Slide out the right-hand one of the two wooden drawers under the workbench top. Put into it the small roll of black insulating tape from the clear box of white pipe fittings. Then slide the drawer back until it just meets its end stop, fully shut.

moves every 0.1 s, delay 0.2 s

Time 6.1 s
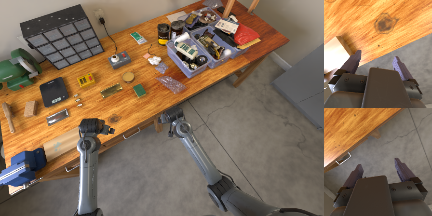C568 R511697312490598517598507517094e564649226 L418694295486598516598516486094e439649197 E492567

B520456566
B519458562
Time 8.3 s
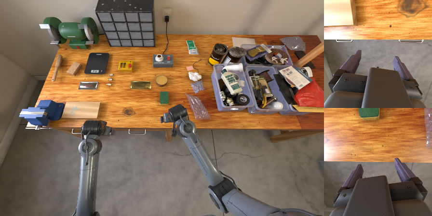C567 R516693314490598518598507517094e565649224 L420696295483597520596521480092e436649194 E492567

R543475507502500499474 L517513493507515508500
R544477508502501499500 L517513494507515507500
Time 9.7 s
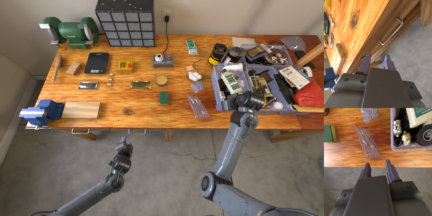C567 R588668326492595531599503517045e557647231 L447716284483572567540567437040e402635194 E492567

R550495508503501498500 L519513492507514507500
R545495507503501498500 L517512493506513507500
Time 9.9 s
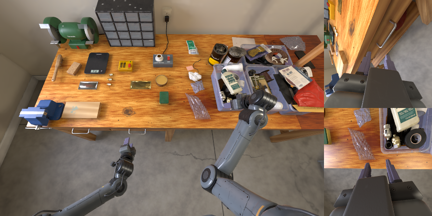C567 R599667328492594533598503517045e558646237 L452719283487568572528573437040e404637195 E492567

R540496506 L515510494505512506500
R530497505502500500500 L511507495504509505500
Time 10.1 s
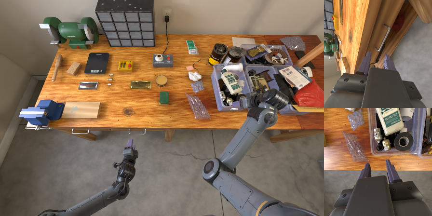C567 R610666330493593536599501517045e560644243 L456722281492563577517577439040e406638195 E492567

R520497503 L509506496503507504500
R510499501
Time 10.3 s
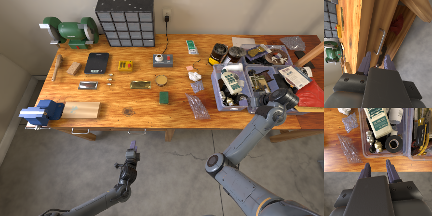C567 R619665331493593537599501516045e564643248 L459724280496560580507580441040e408639195 E492567

hold
L499500500
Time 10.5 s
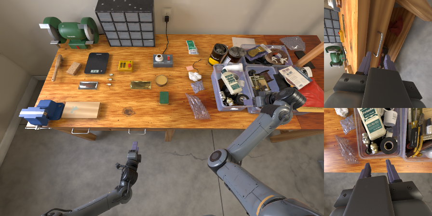C567 R624664332493592538599501516045e565641251 L461725279498558582501582442040e409640195 E492567

hold
L500502501
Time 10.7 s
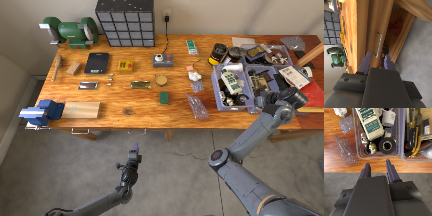C567 R625664332493592538599501516045e566641252 L462725279499557582500582443040e409640196 E492567

L497508509
L494516519
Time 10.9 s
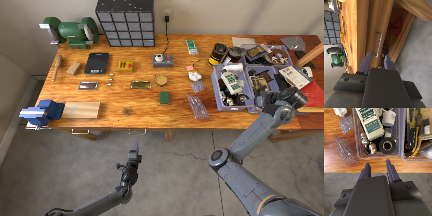C567 R625664332493592538599501516045e566641252 L462726279499557582501582443040e409640195 E492567

L493523528
L493527532
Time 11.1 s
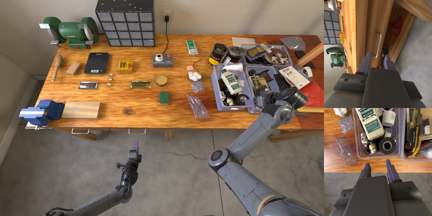C568 R625665332493592538599501516045e566641252 L461728282499557582501582443040e411641198 E492567

L494526531
L495523528
